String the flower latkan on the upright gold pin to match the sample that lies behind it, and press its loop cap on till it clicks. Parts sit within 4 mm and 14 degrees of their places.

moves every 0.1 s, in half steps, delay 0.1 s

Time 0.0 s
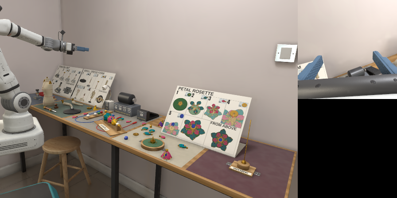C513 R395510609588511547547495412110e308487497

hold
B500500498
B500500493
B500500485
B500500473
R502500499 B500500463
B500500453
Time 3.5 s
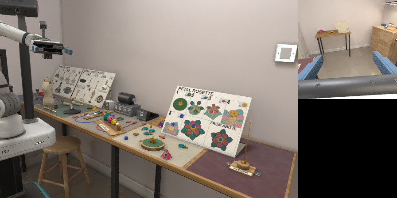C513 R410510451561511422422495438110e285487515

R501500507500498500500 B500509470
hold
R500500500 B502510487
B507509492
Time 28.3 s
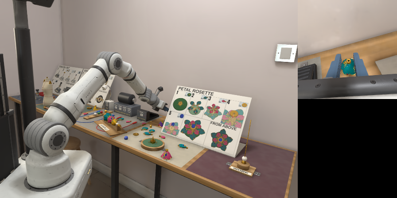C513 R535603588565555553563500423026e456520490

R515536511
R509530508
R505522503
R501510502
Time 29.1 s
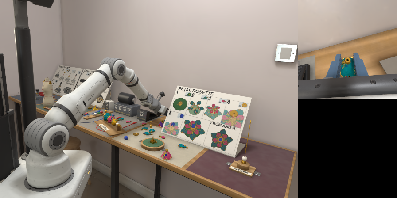C513 R537611590565555553563500423026e459527493

hold
hold
hold
hold
R500482500
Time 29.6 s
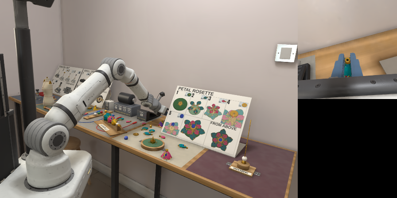C513 R537611590564555553564500423012e459527493

R499460498500502500500
R488436486500504500500
R472428471500506500500
R454434450500512500500
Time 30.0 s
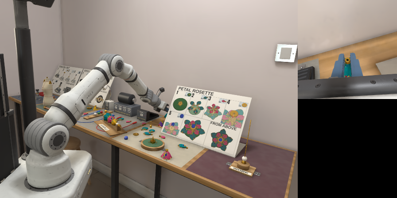C513 R536601589566555552562500422012e458523491

R440446435500516500500
R434454428500518500500
R437456422500520500500
R446456414498522501500
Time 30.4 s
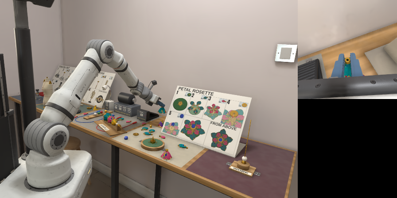C513 R524590575571554545554500416012e448508482

R459454408498522501500
R485456401498522501500
R509460399500522500500
R535466400500522500500
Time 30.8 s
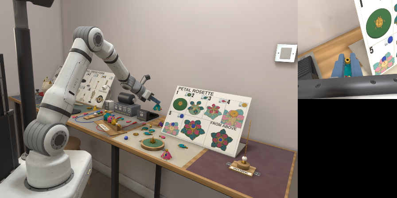C513 R517580556577555534540500408012e439496469

R550468403500522500500
R563472408498520501500
R568474411497520500500
R569474412499520498500
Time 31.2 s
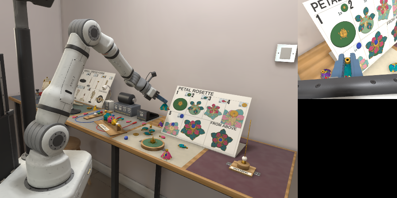C513 R528574536581555522526500404012e439491459

R567474412500518500500
R567474412500518500500
R567474412500518500500
R568474414499518498500
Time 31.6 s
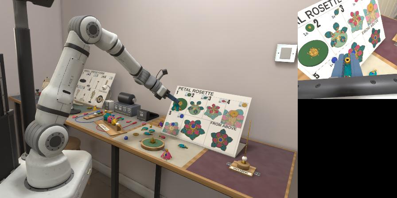C513 R542569518583555511513500401012e441489452

R567472412500520500500
R565474413500520500500
R565474413500518500500
R567474412499518498500
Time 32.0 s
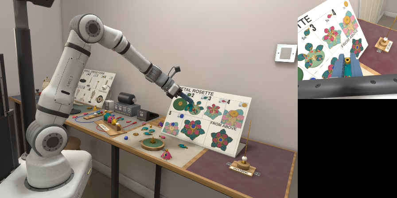C513 R556563499583555500500500400012e444488446

R567474412499518498500
R565476413499518498500
R567474412500518500500
R567472412500518500500
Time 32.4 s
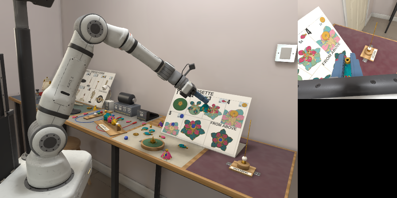C513 R570558481583555489487500401012e449489442

R565474413500518500500
R562476416500518497500
R556476421500516497500
R544480438499514498500
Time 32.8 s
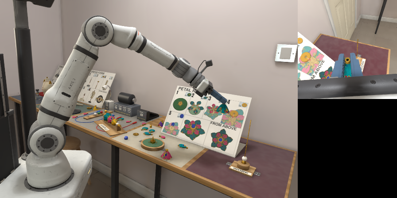C513 R584553463581555479475500403012e455491439

R531486457500510500500
R517492480
hold
hold
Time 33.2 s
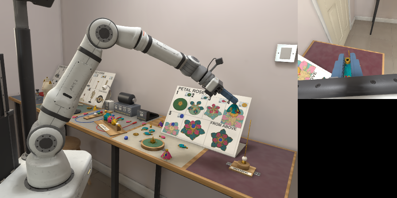C513 R589551455580555474469500405012e460492438

R498500501
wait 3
R497500500
hold
hold
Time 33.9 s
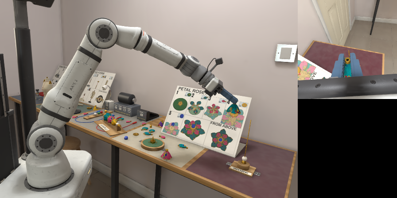C513 R589551456580555474469500405012e459492438

hold
R532502488
R562504477
R574512472
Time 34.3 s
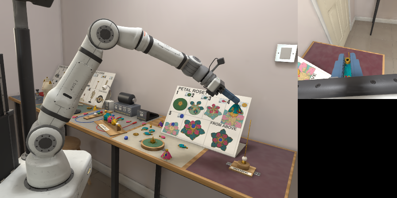C513 R595551453579555474469500405012e464495438

R562512477
R542510484
R523514490
R507514496
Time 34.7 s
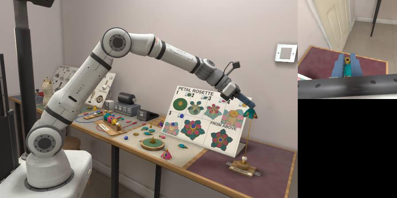C513 R605554450580555474469500405012e471499438

R500514500
R498516501
R498518501
R500522500
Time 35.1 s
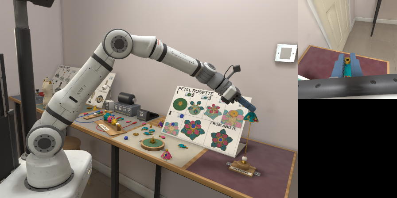C513 R605557450580555474469500405012e473500438

R500528500
R500546500
R500564500
R502580499
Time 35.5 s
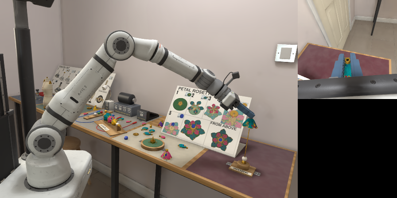C513 R605565450580555474469500405012e474501439

R500588500
R500592500
R501592502
R500584500
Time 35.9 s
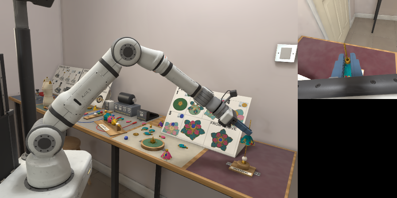C513 R605583450580554474469500405012e480506440

R500572500
R500550500
R500532500498500501515
R499514498
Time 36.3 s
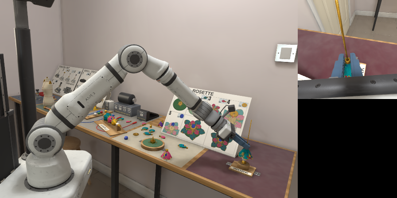C513 R606597450580554474469500405012e485512442

R500502500500500500500
hold
hold
hold
R481494506500500500506
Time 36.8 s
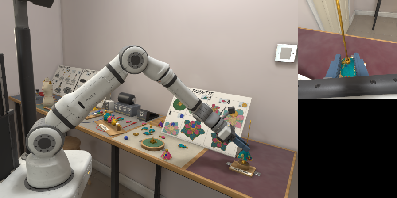C513 R606598450580554474469500405027e486513443

R462486515
R439478530500498500500
R426480546500494500500
R419486563501488502500
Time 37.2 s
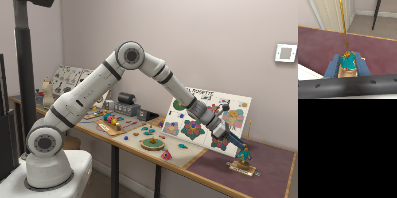C513 R598595453580554475470500405033e481508443

R419492577501484502500
R421496583498484501500
R420498584498482501500
R420496584501482502500
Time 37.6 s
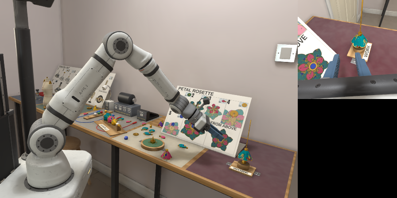C513 R582593468582555483480500402033e470501447

R421496583501482502500
R421496583501482502500
R421496583500482503500
R420496584498482501500
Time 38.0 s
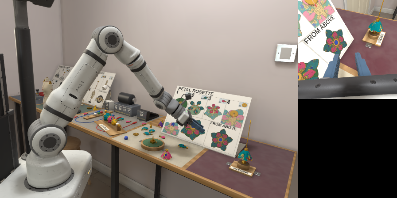C513 R565592485583555494493500400033e460496451

R421496586500482500500
R420498584501482502500
R421496583501482502500
R420496584498482501500
